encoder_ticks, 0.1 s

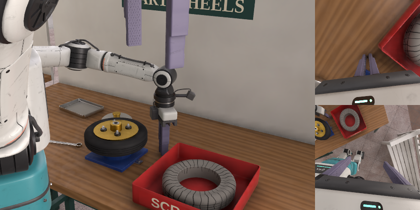R joints -2 138 47 93 148 -115 40, 280 -277 492, 0 0 -100, 0 -100 0, 128. L joints 79 30 -90 75 82 -82 34, 544 181 14, 0 0 -100, -20 -98 0, 12. Torso joints 363. Base. Camera 53 -747 620, 41 82 -39, 90 -44 1
2028,3617,2585,3108,3732,735,2504,128,2950,2391,1022,2905,2986,1110,2437,12,363,0,0,2048

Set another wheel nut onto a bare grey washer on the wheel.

2028,3617,2585,3108,3733,735,2505,128,2956,2393,1026,2910,2989,1101,2439,0,363,0,0,2048
